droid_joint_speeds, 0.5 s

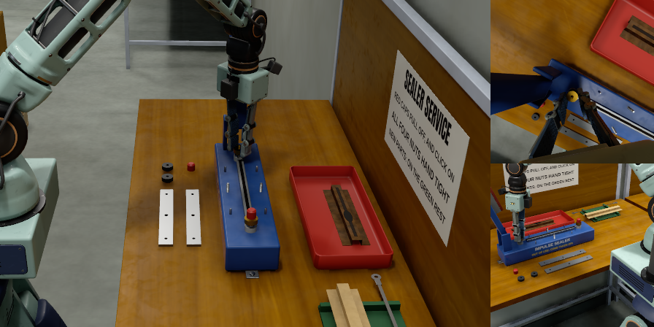R joints -19 40 26 91 -18 50 7, 462 346 99, 0 6 -100, 69 -72 -4, 25. Torso joints 384. Base. Camera 324 -1057 806, 9 88 -47, 100 -9 4

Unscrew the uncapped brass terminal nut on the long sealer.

[0.28, 0.12, 0.45, 0.00, -0.41, 0.11, -1.81, 1.00, 0.000, 0.000, 0.000, 0.000]
